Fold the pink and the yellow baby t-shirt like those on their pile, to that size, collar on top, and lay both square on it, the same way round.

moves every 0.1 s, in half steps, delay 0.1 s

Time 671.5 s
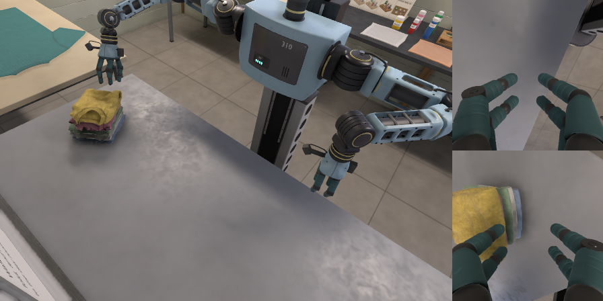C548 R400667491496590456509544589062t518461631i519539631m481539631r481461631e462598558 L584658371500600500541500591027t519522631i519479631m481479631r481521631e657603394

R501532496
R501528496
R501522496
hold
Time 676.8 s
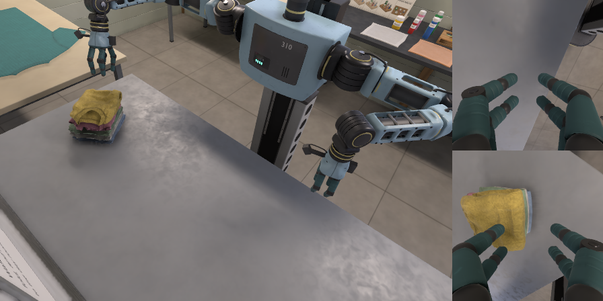C548 R398650484497594466509534594062t518461631i519539631m481539631r481461631e457601552 L584658371500600500541500591027t519522631i519479631m481479631r481521631e657604394

R488456454511500499500
R487460456511500499500
R487462456513500500500
R484464456513500500500
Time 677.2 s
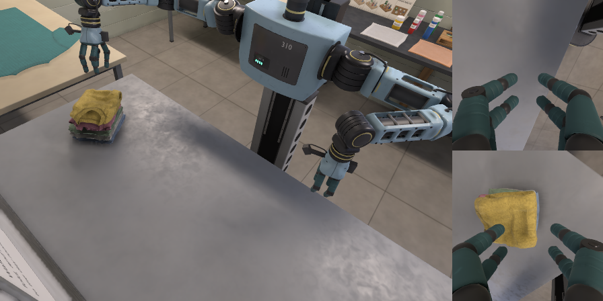C548 R396643477498596472509528596062t518461631i519539631m481539631r481461631e452603544 L584658371500600500541500591027t519522631i519479631m481479631r481521631e657604394

R484464453513500500500
R484466453514500499500
R484468456514500499500
R484472459513500500500
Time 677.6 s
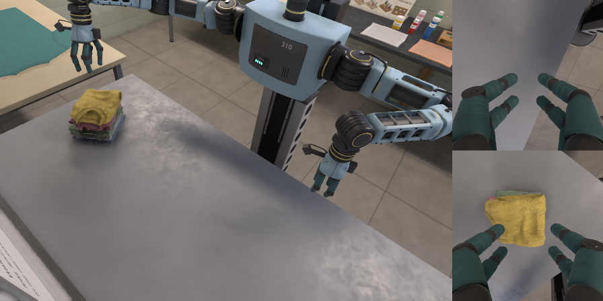C548 R393638470499598478509522597062t518461631i519539631m481539631r481461631e447605533 L584658371500600500541500591027t519522631i519479631m481479631r481521631e657604394

R486476463510500500500
R490482471507500501500
R494488479507500501500
R496494489
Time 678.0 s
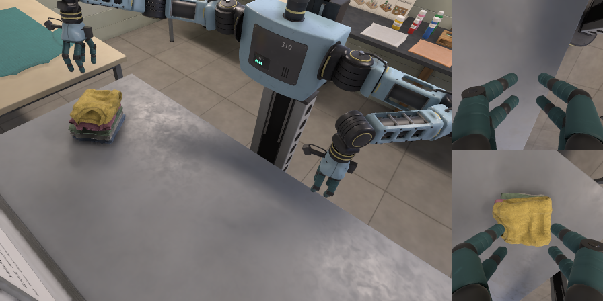C548 R391634464499599484509516598062t518461631i519539631m481539631r481461631e444604523 L584658371500600500541500591027t519522631i519479631m481479631r481521631e657604394

hold
hold
R502500501
hold
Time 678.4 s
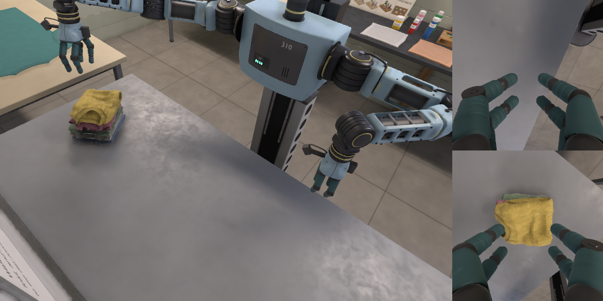C548 R390633463499599487509513599062t518461631i519539631m481539631r481461631e443604520 L584658371500600500541500591027t519522631i519479631m481479631r481521631e657604394

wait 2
R502504504497500500500m500499500r500501500
R504506511493500499500t500512499i500482498m500482498r500518498
R505512519486500501500t500504500i500496500m500496500r500504500
R507516529480500502500t500519496i500473493m500473493r500527493
R509522536475500503500t500497500i500505500m500505500r500495500
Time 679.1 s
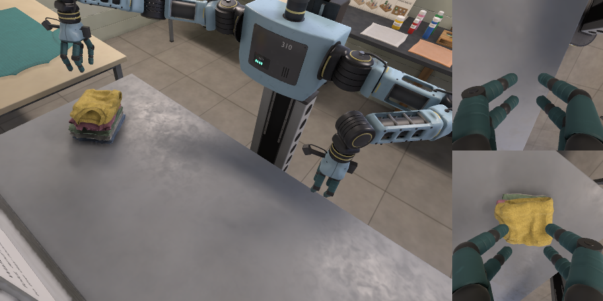C548 R390633463499599484509516598046t518468631i519530631m481530630r481470631e443604522 L584658371500600500541500591027t519522631i519479631m481479631r481521631e657604394

R513526541472500503500m500507501
R515530545469500503500
R513530547466500504500i500507501m500507501r500493501
R515530545465502502500
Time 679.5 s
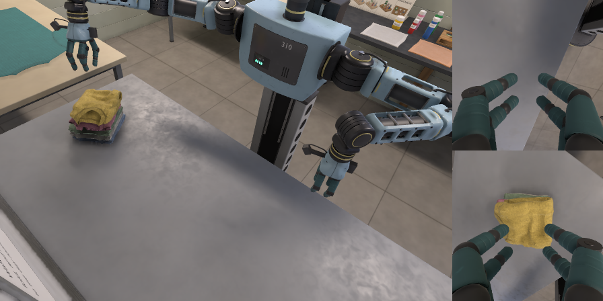C548 R392637469497596471508529595050t518466631i519532631m481532631r481468630e447605535 L584658371500600500541500591027t519522631i519479631m481479631r481521631e657604394

R513532544466502504500
R514534540468502502500
R514536537469500503500
R514538537469500503500
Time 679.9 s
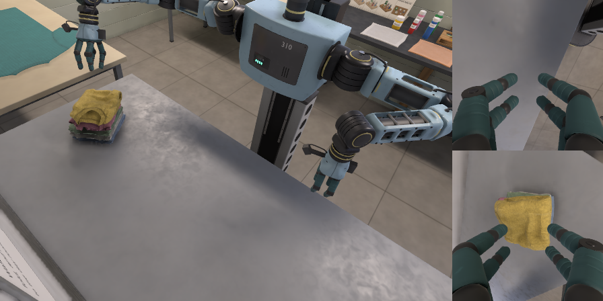C548 R393642475496589455508546589053t518465631i519535631m481534631r481466631e454602548 L584658371500600500541500591027t519522631i519479631m481479631r481521631e657604394

R514540537469500503500
R512542536468500502500
R512544536468500502500
R510546532469500503500
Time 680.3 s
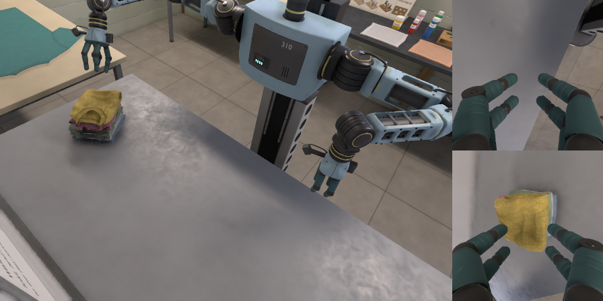C548 R395647480495580441507559580053t518465631i519535631m481535631r481466631e461598556 L584658371500600500541500591027t519522631i519479631m481479631r481521631e657604394

R510546529471500504500
R510546523472500503500
R506544518475502503500
R504542511475502503500
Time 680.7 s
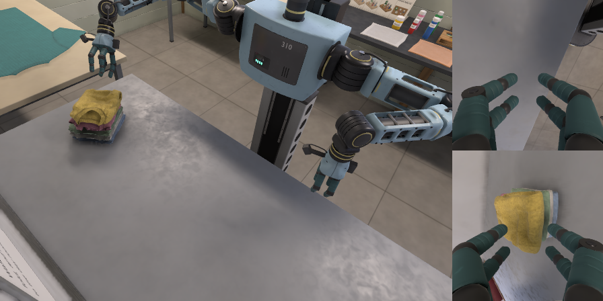C548 R397654484494570429506572569054t518465631i519535631m481535631r481466631e465597560 L584658371500600500541500591027t519522631i519479631m481479631r481521631e657604394

R503542505477502502500
R503544500479500504500
R504544498479500504500
R504542495480500502500
